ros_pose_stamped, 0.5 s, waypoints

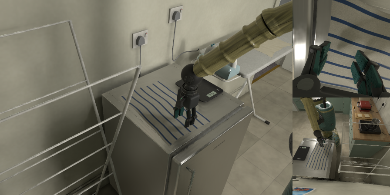R 520 -402 904, 1 0 -100, 65 -76 1, 60. Camera 642 449 1672, 5 -79 -62, -100 -9 3
pose: {position: {x: 0.5203, y: -0.4020, z: 0.9038}, orientation: {x: 0.938, y: 0.346, z: 0.006, w: 0.004}}
gripper: {position: 0.0600}

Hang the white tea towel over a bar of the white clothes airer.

pose: {position: {x: 0.5201, y: -0.4000, z: 0.8638}, orientation: {x: 0.938, y: 0.346, z: 0.006, w: 0.004}}
